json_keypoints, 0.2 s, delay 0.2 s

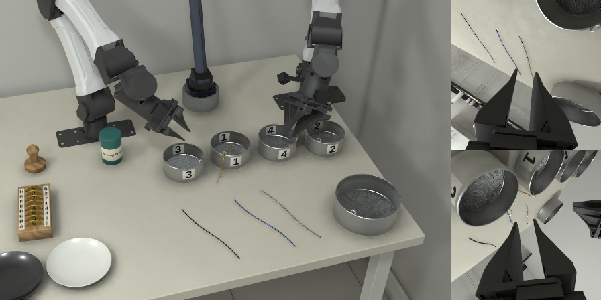R 248 -118 108, 34 72 -61, -43 69 59, 22. L 324 123 123, 42 -43 -80, 12 90 -42, 24. Camera 1547 -477 1206, -72 26 -65, 31 95 4
{"right": {"points": [207.7, -204.3, 181.0, 257.0, -132.2, 96.2, 239.1, -103.3, 120.7]}, "left": {"points": [273.9, 175.3, 219.3, 326.4, 143.3, 113.9, 321.1, 103.7, 132.4]}}

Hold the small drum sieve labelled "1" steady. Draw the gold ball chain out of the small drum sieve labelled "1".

{"right": {"points": [186.8, -155.1, 176.2, 231.3, -83.1, 88.6, 198.5, -60.2, 100.8]}, "left": {"points": [283.2, 78.5, 216.1, 333.0, 50.5, 108.3, 310.0, 13.8, 116.2]}}
